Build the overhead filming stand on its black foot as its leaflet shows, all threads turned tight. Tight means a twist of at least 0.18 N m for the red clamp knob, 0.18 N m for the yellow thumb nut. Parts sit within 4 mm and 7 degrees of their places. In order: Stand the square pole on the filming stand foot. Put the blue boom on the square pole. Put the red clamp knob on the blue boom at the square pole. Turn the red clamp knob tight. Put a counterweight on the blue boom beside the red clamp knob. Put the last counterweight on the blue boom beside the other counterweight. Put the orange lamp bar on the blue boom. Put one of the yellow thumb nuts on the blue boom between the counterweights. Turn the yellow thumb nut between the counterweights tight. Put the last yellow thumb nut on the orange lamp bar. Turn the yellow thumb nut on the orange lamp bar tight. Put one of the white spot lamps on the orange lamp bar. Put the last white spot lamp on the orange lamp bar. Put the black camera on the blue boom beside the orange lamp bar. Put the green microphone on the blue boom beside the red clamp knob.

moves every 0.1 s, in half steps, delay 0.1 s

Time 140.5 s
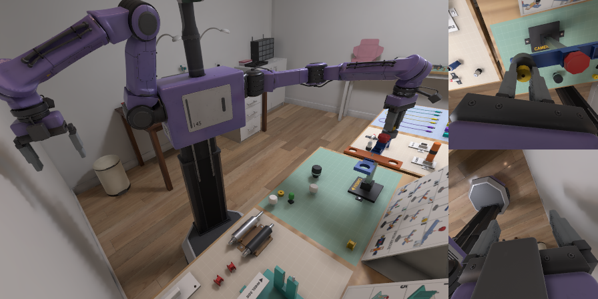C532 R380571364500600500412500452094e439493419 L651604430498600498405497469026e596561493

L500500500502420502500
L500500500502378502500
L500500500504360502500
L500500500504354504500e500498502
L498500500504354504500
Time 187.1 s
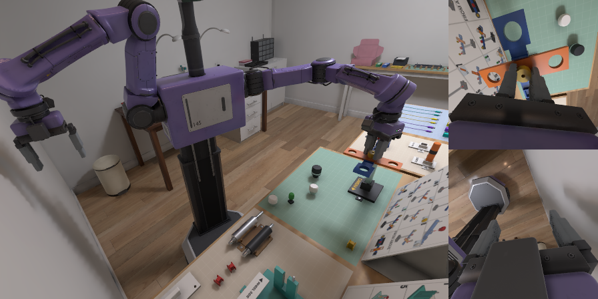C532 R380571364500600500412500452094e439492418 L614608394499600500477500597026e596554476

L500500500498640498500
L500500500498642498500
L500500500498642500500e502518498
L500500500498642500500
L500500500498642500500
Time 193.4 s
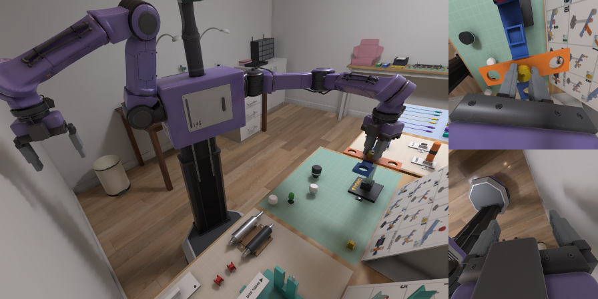C532 R380571364500600500412500452094e440493418 L613608394499600500527501404024e597563475

L500500498498634500500e498520498
L500500498498632500500
L500500500498632500500
L498500500498632500500e498522500
L498500500498634500500
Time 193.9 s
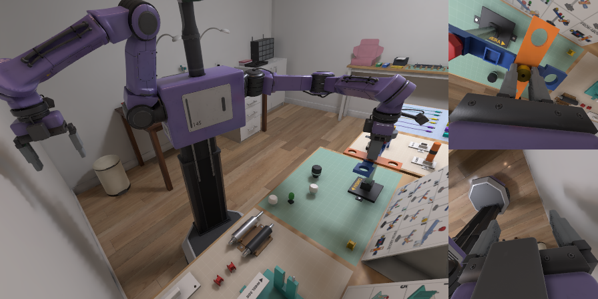C532 R380571364500600500412500452094e440492418 L614608394500600501441500420024e596566474

L500500500498612502500
L500500500498572502500
hold
hold
L500500498500506500500
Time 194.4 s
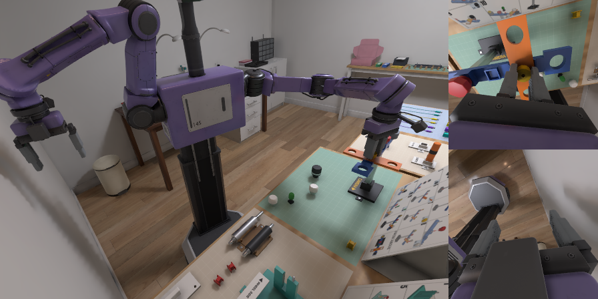C532 R380571364500600500412500452094e440493418 L613608394499600500406500465024e596569474

hold
hold
hold
L500500500500502500517
hold
hold
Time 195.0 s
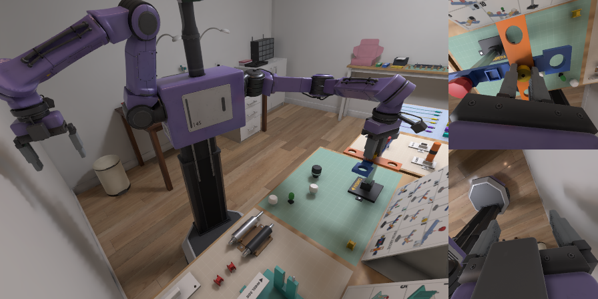C532 R380571364500600500412500452094e440493418 L613608394499600500406500466038e596569474

hold
L500484500
L498458500
L482440512498504500503
L453436533500508500500
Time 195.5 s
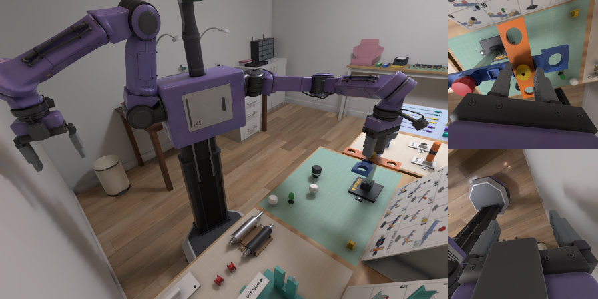C532 R380571364500600500412500452094e440493418 L613604394499600500406500467044e596568474

L425454556500512500504
L404480572500516500500e502490578
Re498500502 L394512577500518500504e498500584
L392538577502518502500e494504584
L396562567502518502504e490508574
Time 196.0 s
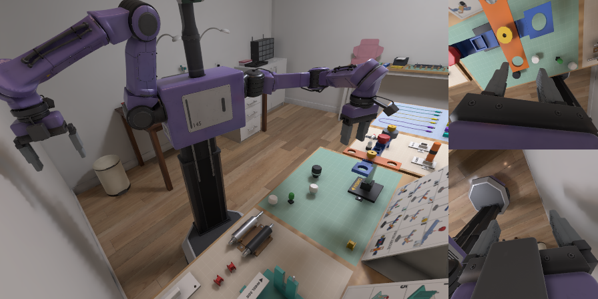C532 R380571364500600500412500452094e440493418 L598599405500600499403500475052e597564485

L407586556502518502500
L423608540502520502500
L441622525500520502500
L460632513500520502500
L474636503500520500500
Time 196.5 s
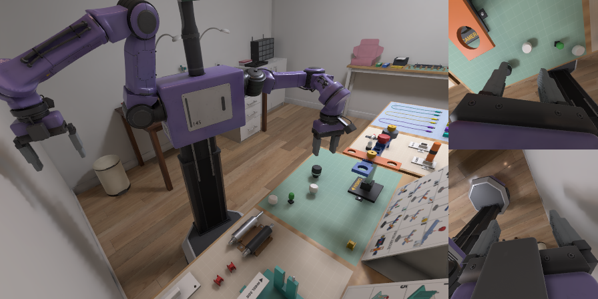C532 R380571364500600500412500452094e439492418 L582618414500600500401500488056e595567496

L484638500500518500503
L490636496498518500500
L494624496498516500500
L496604498e496538488
L498576500
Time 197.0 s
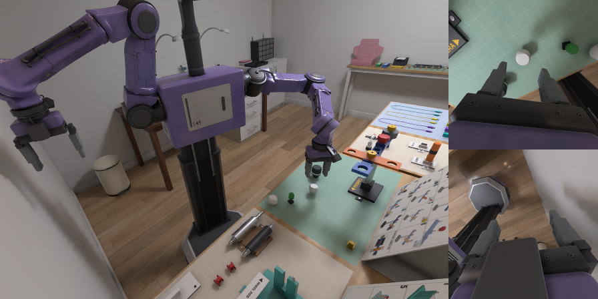C532 R380571364500600500412500452094e439492418 L579644414499600500400499500059e595573495

L500544500
hold
hold
hold
hold
L500528500500500500491
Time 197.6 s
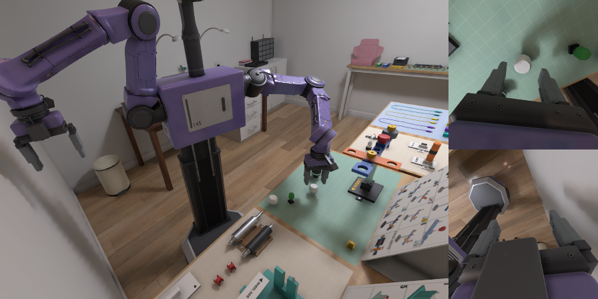C532 R380571364500600500412500452094e439493419 L579652414500600500400500502059e594577494

L500552500
L500560500
L500548500
L500528500
L500514502
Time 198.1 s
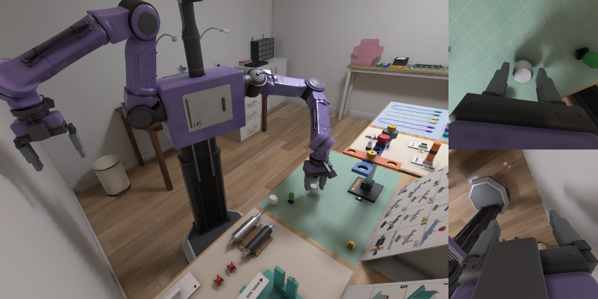C532 R380571364500600500412500452094e439493419 L579660414500600500400500502050e594579492

hold
hold
hold
L500500500500500500460
L500500500500500500460
L500500500500500500462
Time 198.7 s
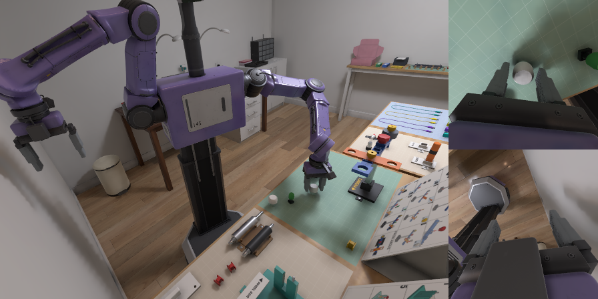C532 R380571364500600500412500452094e439493419 L579661414500600500400500502038e594580492

hold
L500478500
L500438500
L500422500
L500440500
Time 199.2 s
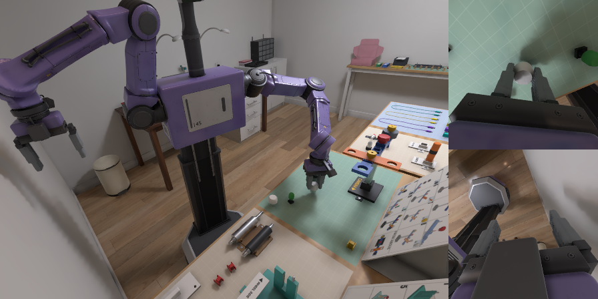C532 R380571364500600500412500452094e439493419 L579656414500600499400500502034e594578493

hold
hold
hold
hold
hold
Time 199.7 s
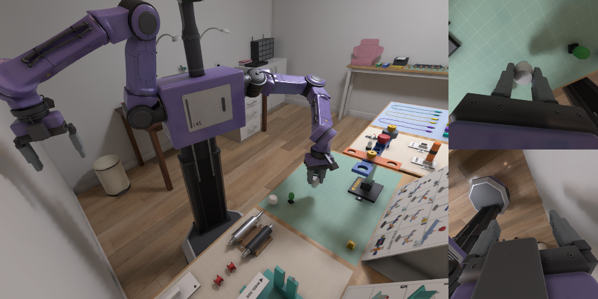C532 R380571364500600500412500452094e439493419 L579651414500600500400500502034e595576494

L508474496
L516444494500502500500
L516408502e500478516
L508384512
L501366520500504500500
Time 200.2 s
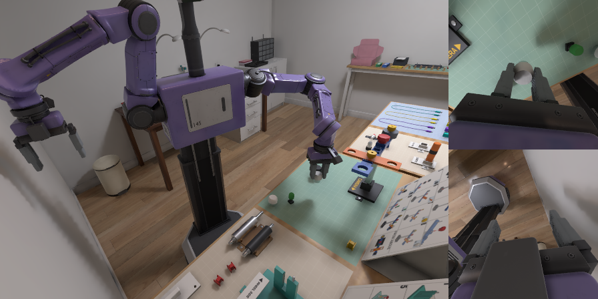C532 R380571364500600500412500452094e439493419 L581642413500600499400500502034e595573495

L501358522
L510354514502504500500
L522356503502504502500
L540364483
L559374467500504500500
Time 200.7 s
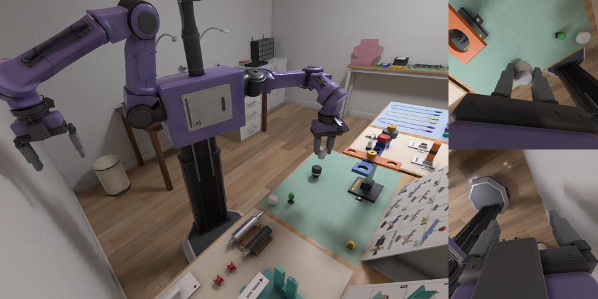C532 R380571364500600500412500452094e439492418 L583614416499600499400499505034e595566499

L575390450500504500500
L590408436500504500500e512496418
L600432422500504500500e508504404
L606454415
L610476409500504498500
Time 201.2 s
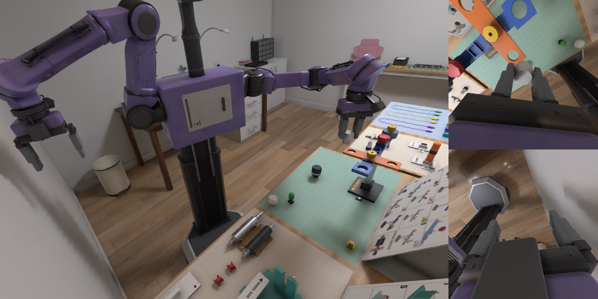C532 R380571364500600500412500452094e439493419 L599594405498600500400498507034e597564487

L610494407
L606514409498504498500e485500388
L598530416
L574546438
L547552461
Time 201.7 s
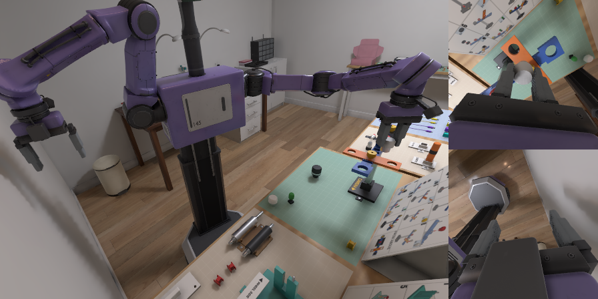C532 R380571364500600500412500452094e439492418 L620594387498600500400498510034e595564465

L522544481
L510526492
hold
hold
hold
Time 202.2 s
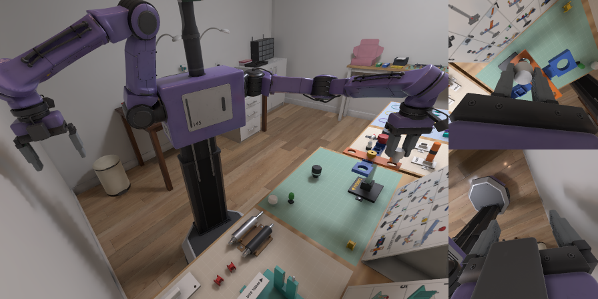C532 R380571364500600500412500452094e439492418 L624601383499600499400499510034e593566459

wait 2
L496502500502500498500
L494506500
L494510500
L496514500502500500500
L498518500
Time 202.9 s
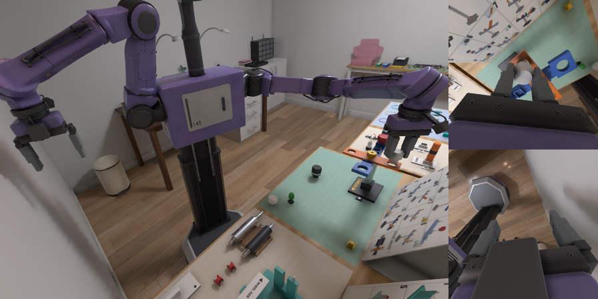C532 R380571364500600500412500452094e439492418 L624602383500600500400500510034e593567459

L500518500
L500514500
hold
hold
hold
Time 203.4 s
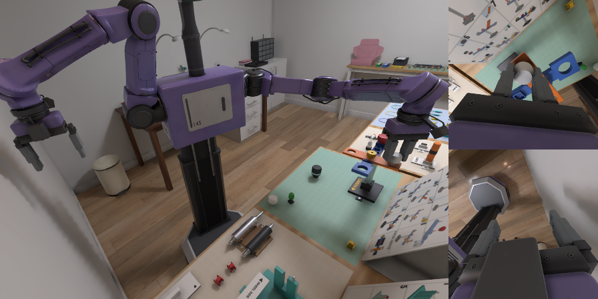C532 R380571364500600500412500452094e439492418 L624605383500600501400500510034e593568459

hold
L500512500
L500522500
L500522500
hold
L500506500
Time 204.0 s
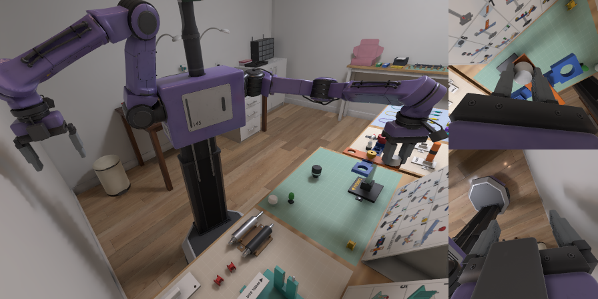C532 R380571364500600500412500452094e439492418 L624608383500600501400499510034e593569459

hold
hold
hold
L500500500500500500516
hold
hold
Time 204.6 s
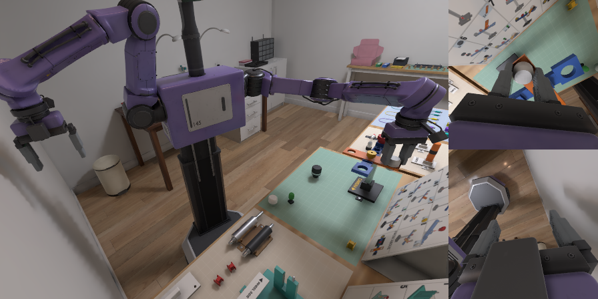C532 R380571364500600500412500452094e439492418 L624608383500600501400500510050e593569459

hold
L500482502
L500454502e500484494
L478434503e502480504
L440432508
L402452516500498500503
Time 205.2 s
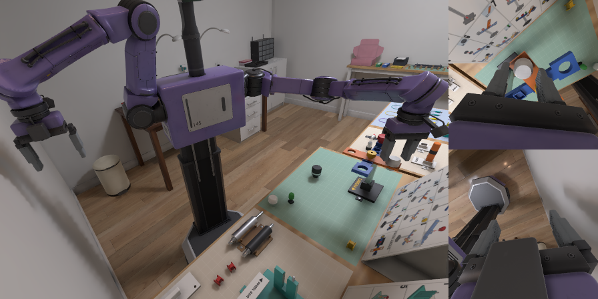C532 R380571364500600500412500452094e439492418 L623603383499600501400499510050e593567459

L375480521
L361508525500496500504
L355528524e509508544
L355544524502496502500e505516532
L357554526e503518526
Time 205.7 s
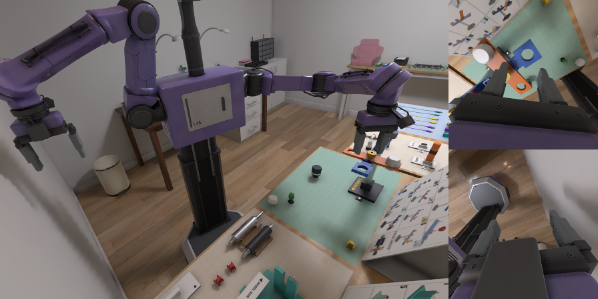C532 R380571364500600500412500452094e439492418 L600598387501600500400501508054e596565468

L361562527502496502503e501524520
L365570527
L369578527500496502500
L373586527
L377590529
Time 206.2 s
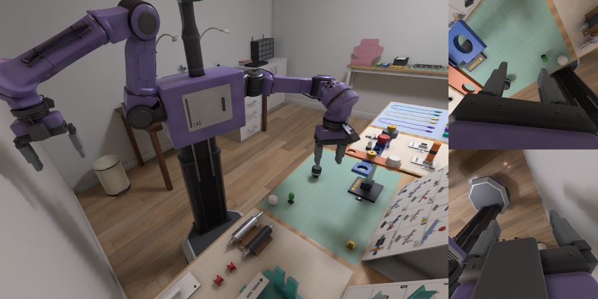C532 R380571364500600500412500452094e439492419 L573611392501600500400501506057e596570471

L381590529500498502500e490548490
L383592529500496502500
L385594529
L389598527
L397602525498498502500
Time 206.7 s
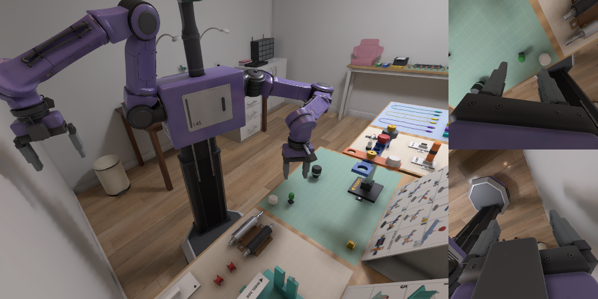C532 R380571364500600500412500452094e439492419 L550629397500600500400500504057e594578468

L415600520e475560479
L442592515e476556489
L468570509500498500500e482544498
L486542506e490524500
L496520502
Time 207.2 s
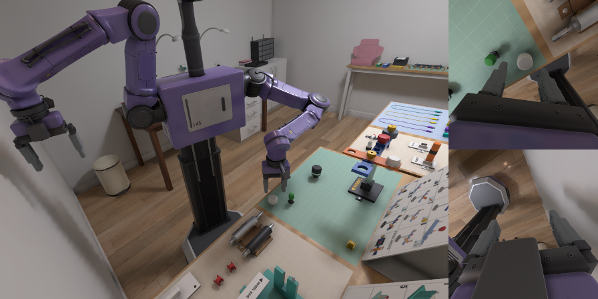C532 R380571364500600500412500452094e439492419 L534648401500600500400500503057e589589465

hold
hold
hold
L498530502500500500493
L498556502
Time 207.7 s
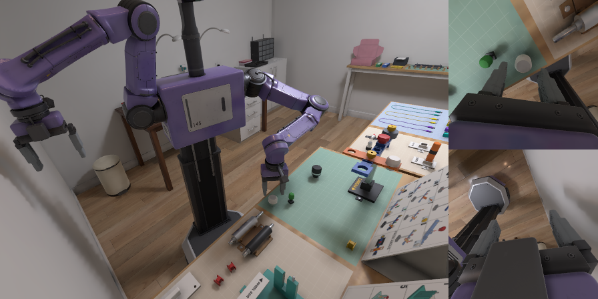C532 R380571364500600500412500452094e439492419 L534651401500600500400500502057e589590465

L498566504
L500554502e490526510
L500534502
hold
hold
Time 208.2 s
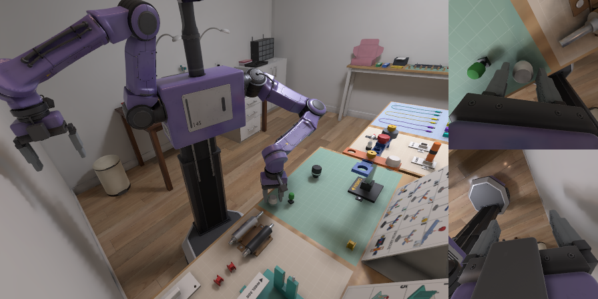C532 R380571364500600500412500452094e439492419 L533661402500600500400500502050e587595465

hold
hold
L500500500500500500460
L500500500500500500460
L500500500500500500460
hold
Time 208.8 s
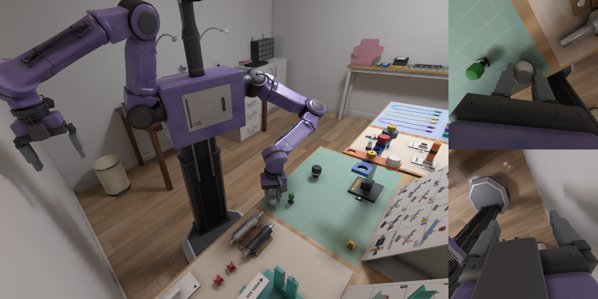C532 R380571364500600500412500452094e439492419 L533661402500600500400500502034e587595466

L500478500
L500440500
L500424500
L500440500
Le504492498
hold
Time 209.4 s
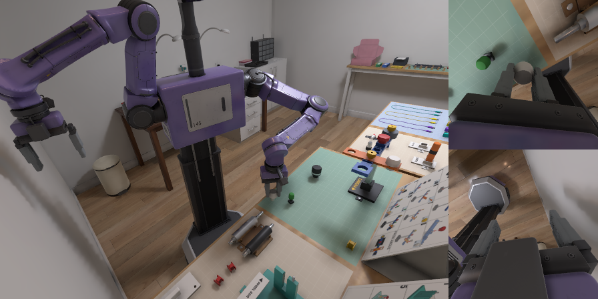C532 R380571364500600500412500452094e439492419 L533652402500600500400500502034e589590465

hold
hold
hold
L522482503
L546460505500502500500
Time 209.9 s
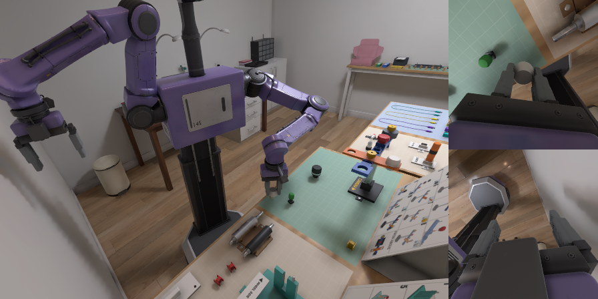C532 R380571364500600500412500452094e439492419 L533651402500600500400500502034e589591465

L574432508
L590414512500504500500
L598402514500506500500e528438563
L600394517e522440565
L600390517500506500500e516442560
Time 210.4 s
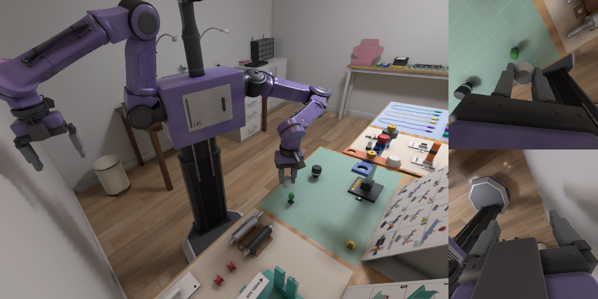C532 R380571364500600500412500452094e439492419 L549636404500600500400500504034e594581473

L600388517
L600388515502506500500
L600388513
L604390509502506500500
L608394505
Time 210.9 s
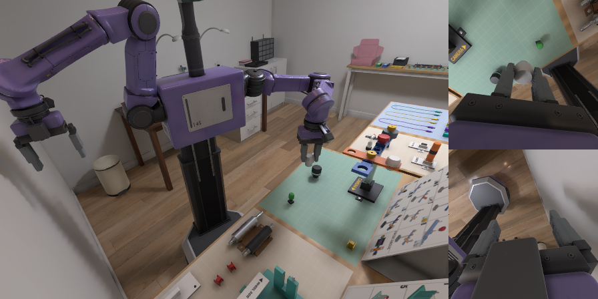C532 R380571364500600500412500452094e439492419 L569614406499600500400499508034e597570484

L616406501500506500500
L624420499e500482506
L628442497500506500500e500494498
L626466497
L598502496
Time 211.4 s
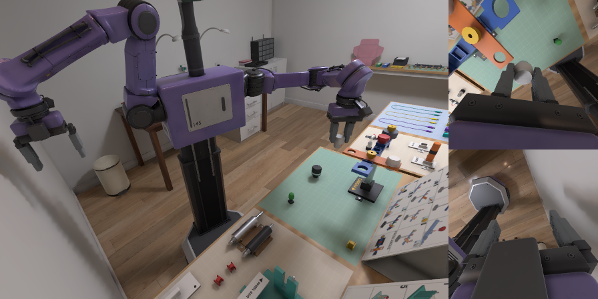C532 R380571364500600500412500452094e439492419 L592597406499600500401499511034e597564487

L562528498500502498500
L530532499
hold
hold
hold
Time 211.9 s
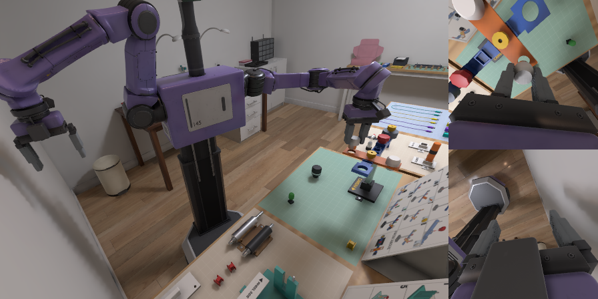C532 R380571364500600500412500452094e439492418 L603601406499600500401499512034e597565487

hold
L500506496
L498510492
hold
hold
hold
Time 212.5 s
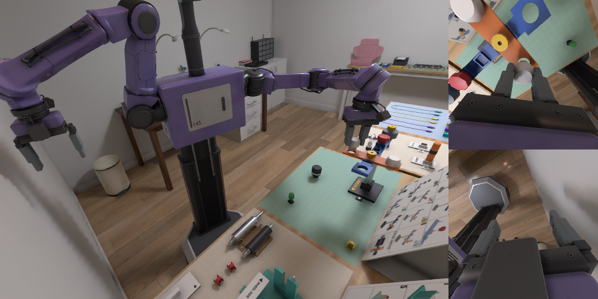C532 R380571364500600500412500452094e439492418 L603602405499600500401499512034e597566487

hold
L500506500
L500510500502500498500
L498514500
L498514500
L498510500
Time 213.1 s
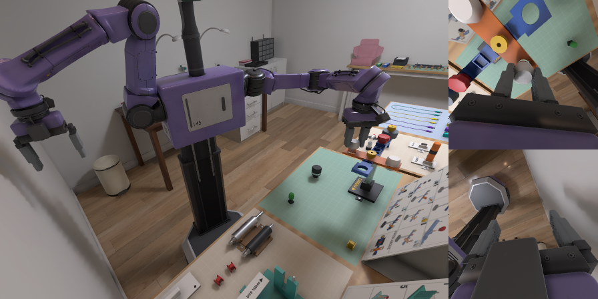C532 R380571364500600500412500452094e439492418 L603603405500600501401500512034e597566486

L500506500
hold
hold
hold
L500512500
L500522500
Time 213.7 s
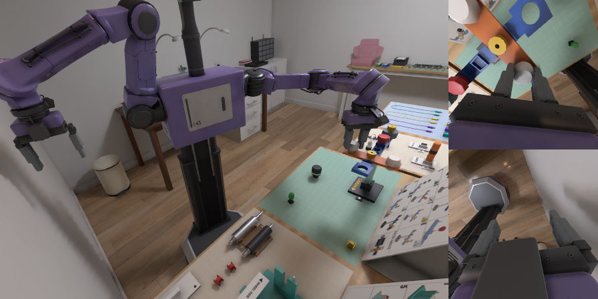C532 R380571364500600500412500452094e439492418 L603605405500600501401500512034e597567486

L500522500
hold
hold
hold
L498500500
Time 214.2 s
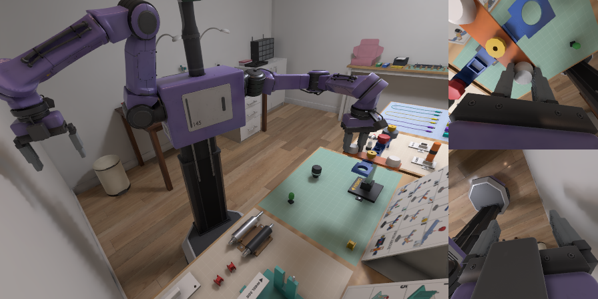C532 R380571364500600500412500452094e439492418 L603608405500600501401500512034e597567487

hold
L500500500500500500516
hold
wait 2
L498496500
L498472500
